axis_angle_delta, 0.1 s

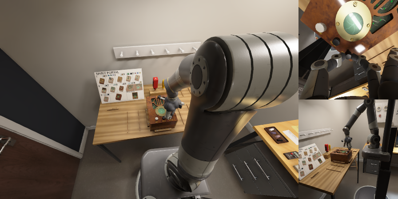R 392 -44 176, -7 -11 -99, 74 -67 2, 13, tips 0 -19 174, 30 121 161, 0 17 177, -30 126 156. Base. Head -5 50. Camera 16 150 823, 63 -6 -77, -9 -100 0

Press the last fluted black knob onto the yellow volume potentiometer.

position: 0.0 0.0 -0.2; gripper: 0.0; thumb: 0.0 3.6 -2.0; index: 0.0 0.2 -0.1; middle: 0.0 -5.2 -3.6; ring: 0.0 0.0 0.0
base: 0.0 0.0 0.0
head: -0.1 0.0
